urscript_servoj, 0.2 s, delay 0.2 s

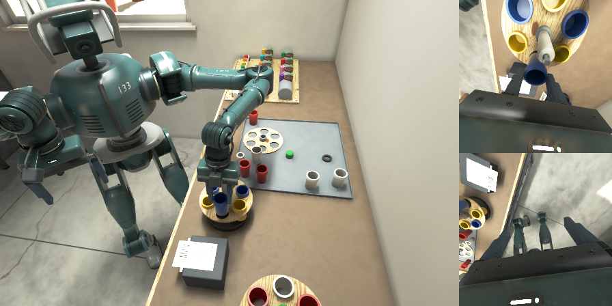R joints 122 36 -94 103 -61 98 -111, 398 -123 333, 0 0 -100, 0 -100 0, 110. L joints 93 51 -91 108 89 -80 20, 470 191 163, 15 -12 -98, 61 79 -1, 45. Torso joints 356. Base. Camera 905 37 777, -66 30 -69, 46 88 -6
servoj([2.1334, 0.6200, -1.6490, 1.8029, -1.0671, 1.7074, -1.9411]) # right
rq_move(0) # right
servoj([1.6236, 0.8923, -1.5873, 1.8912, 1.5505, -1.3987, 0.3460]) # left
rq_move(152) # left
set_torso([0.356])
set_base([0.000, 0.000, 0.0000])

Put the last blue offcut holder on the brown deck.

servoj([1.5976, 0.8899, -1.5970, 1.8880, 1.5257, -1.3756, 0.3461]) # left
rq_move(180) # left
set_base([0.000, 0.000, 0.0001])
